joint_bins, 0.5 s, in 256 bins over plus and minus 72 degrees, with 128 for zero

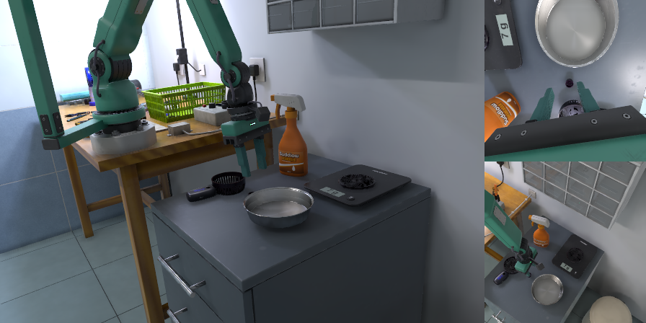R joints 15 33 125 14 -159, 379 -99 84, 12 -3 -99, -57 -82 -4, 45. Camera 535 -924 383, -21 93 -32, 98 19 -8

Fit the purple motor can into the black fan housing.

128 135 124 133 130 104
